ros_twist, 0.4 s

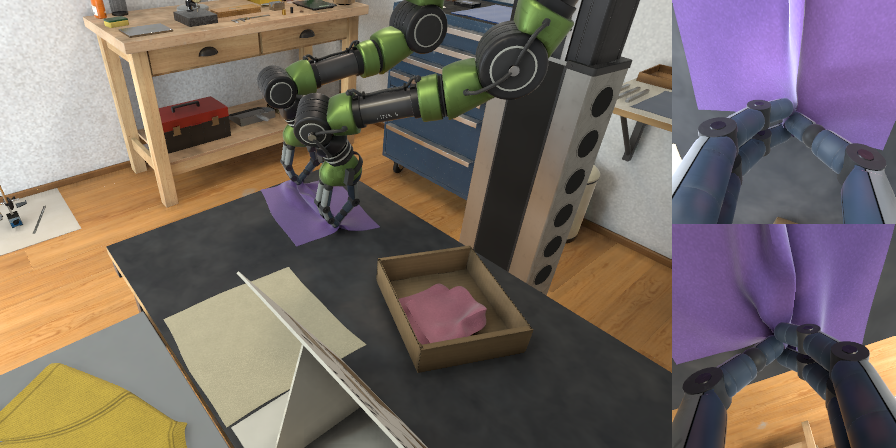R 374 -279 34, 13 -1 -99, 99 -8 13, 0, tips 0 -9 145, 12 1 146, -12 0 146. L 389 -81 34, 13 -1 -99, -99 8 -13, 0, tips 0 10 145, 12 -1 146, -12 0 146. Base. Camera 826 645 617, -43 -70 -58, -86 51 1

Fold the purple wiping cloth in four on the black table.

right_twist: {linear: {x: 0.005, y: 0.001, z: 0.037}, angular: {x: -0.02, y: -0.22, z: 0.00}}
right_gripper: {position: 0.000}
right_thumb: {thumb_x: 0.000, thumb_y: 0.000, thumb_z: 0.000}
right_index: {index_x: 0.000, index_y: 0.000, index_z: 0.000}
right_middle: {middle_x: 0.000, middle_y: 0.000, middle_z: 0.000}
left_twist: {linear: {x: 0.004, y: 0.001, z: 0.038}, angular: {x: -0.01, y: -0.21, z: 0.00}}
left_gripper: {position: 0.000}
left_thumb: {thumb_x: 0.000, thumb_y: 0.000, thumb_z: 0.000}
left_index: {index_x: 0.000, index_y: 0.000, index_z: 0.000}
left_middle: {middle_x: 0.000, middle_y: 0.000, middle_z: 0.000}
cmd_vel: {linear: {x: 0.000, y: 0.000}, angular: {z: 0.000}}
